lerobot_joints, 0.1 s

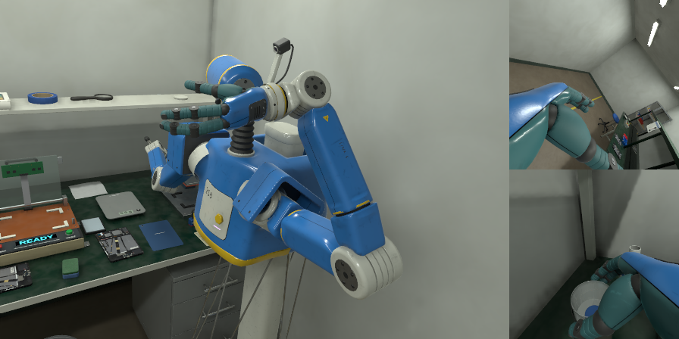R joints 2 44 110 55 -50 -50 99, -114 -928 872, -1 -70 -72, -100 -1 3, 73, tips 16 3 125, 22 91 126, 4 91 125. L joints 38 94 40 119 88 -86 138, 396 306 1522, 74 -68 -1, -65 -71 26, 96, tips 15 12 123, 21 -106 124, 4 -106 125. Torso joints 619. Base. Camera 667 863 1673, -57 -73 -39, -81 57 11
{"right_j1.pos": 2.4, "right_j2.pos": 44.4, "right_j3.pos": 110.0, "right_j4.pos": 55.3, "right_j5.pos": -50.2, "right_j6.pos": -50.4, "right_j7.pos": 98.9, "right_grip.pos": 76, "right_thumb_x.pos": 15.5, "right_thumb_y.pos": 2.8, "right_thumb_z.pos": 124.5, "right_index_x.pos": 21.6, "right_index_y.pos": 91.0, "right_index_z.pos": 125.6, "right_middle_x.pos": 3.9, "right_middle_y.pos": 91.1, "right_middle_z.pos": 125.2, "left_j1.pos": 37.7, "left_j2.pos": 94.3, "left_j3.pos": 39.9, "left_j4.pos": 119.5, "left_j5.pos": 87.6, "left_j6.pos": -86.2, "left_j7.pos": 138.2, "left_grip.pos": 100, "left_thumb_x.pos": 15.1, "left_thumb_y.pos": 11.9, "left_thumb_z.pos": 123.1, "left_index_x.pos": 21.2, "left_index_y.pos": -105.6, "left_index_z.pos": 124.3, "left_middle_x.pos": 4.1, "left_middle_y.pos": -106.2, "left_middle_z.pos": 125.3, "t1.pos": 618.8, "forward.pos": 0.0, "left.pos": 0.0, "turn_left.pos": 0.0}

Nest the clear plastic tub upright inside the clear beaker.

{"right_j1.pos": 3.1, "right_j2.pos": 44.5, "right_j3.pos": 109.8, "right_j4.pos": 58.2, "right_j5.pos": -49.2, "right_j6.pos": -52.4, "right_j7.pos": 96.4, "right_grip.pos": 100, "right_thumb_x.pos": 15.5, "right_thumb_y.pos": -12.0, "right_thumb_z.pos": 122.6, "right_index_x.pos": 21.6, "right_index_y.pos": 105.9, "right_index_z.pos": 123.7, "right_middle_x.pos": 3.9, "right_middle_y.pos": 106.0, "right_middle_z.pos": 125.1, "left_j1.pos": 37.7, "left_j2.pos": 94.3, "left_j3.pos": 40.0, "left_j4.pos": 119.5, "left_j5.pos": 87.6, "left_j6.pos": -86.2, "left_j7.pos": 138.2, "left_grip.pos": 100, "left_thumb_x.pos": 15.1, "left_thumb_y.pos": 11.9, "left_thumb_z.pos": 123.1, "left_index_x.pos": 21.2, "left_index_y.pos": -105.6, "left_index_z.pos": 124.3, "left_middle_x.pos": 4.1, "left_middle_y.pos": -106.1, "left_middle_z.pos": 125.3, "t1.pos": 618.8, "forward.pos": 0.0, "left.pos": 0.0, "turn_left.pos": 0.0}
